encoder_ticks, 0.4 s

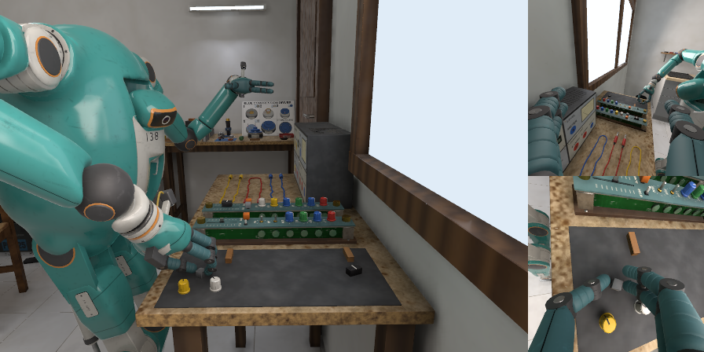R joints 11 98 -49 126 -71 14 -172, 299 -301 21, 34 55 -76, 94 -15 31, 16, tips 0 -16 145, 12 17 146, -12 16 147. L joints 19 38 37 111 -60 91 -128, 368 293 340, 29 -96 -7, -96 -29 4, 126, tips 0 75 145, 12 -74 147, -12 -74 147. Torso joints 486. Base. Camera 425 -809 314, -1 97 -25, 100 1 -2
2178,3159,1491,3479,1243,2202,95,16,0,-16,145,12,17,146,-12,16,147,2265,2483,2468,3309,1367,3087,591,126,0,75,145,12,-74,147,-12,-74,147,486,0,0,2048

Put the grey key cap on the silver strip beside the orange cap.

2180,3156,1489,3476,1237,2201,98,7,0,-13,146,12,12,146,-12,10,147,2265,2483,2467,3309,1367,3087,591,126,0,75,145,12,-74,147,-12,-74,147,486,0,0,2048
